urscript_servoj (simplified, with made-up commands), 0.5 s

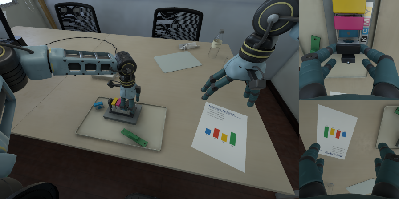R joints 126 42 -109 102 -64 91 145, 451 -166 262, 0 0 -100, 0 100 0, 112, tips 19 -66 131, 19 66 131, -19 66 131, -19 -66 131. L joints 106 40 -116 98 -80 73 51, 492 176 86, 1 0 -100, 100 -3 1, 37, tips 18 25 131, 19 -28 131, -19 -37 131, -19 37 131. Torso joints 606. Base. Camera 130 15 554, 65 13 -75, 20 -98 0
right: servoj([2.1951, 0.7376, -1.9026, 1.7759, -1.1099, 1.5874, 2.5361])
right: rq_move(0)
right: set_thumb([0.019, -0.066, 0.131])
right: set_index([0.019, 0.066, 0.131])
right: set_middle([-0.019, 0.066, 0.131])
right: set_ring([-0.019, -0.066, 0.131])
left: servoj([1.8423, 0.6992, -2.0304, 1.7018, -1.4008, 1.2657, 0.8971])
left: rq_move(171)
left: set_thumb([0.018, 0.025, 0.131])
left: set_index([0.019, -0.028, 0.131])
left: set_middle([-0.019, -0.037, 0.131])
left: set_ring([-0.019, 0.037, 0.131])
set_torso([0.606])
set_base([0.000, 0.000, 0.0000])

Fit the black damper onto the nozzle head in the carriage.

right: servoj([2.1890, 0.7279, -1.9037, 1.7590, -1.1096, 1.5883, 2.5284])
left: servoj([1.8051, 0.6870, -2.0421, 1.6783, -1.4186, 1.2343, 0.8901])
left: rq_move(205)
left: set_thumb([0.018, -0.007, 0.117])
left: set_index([0.019, 0.022, 0.101])
set_base([0.000, 0.000, -0.0001])
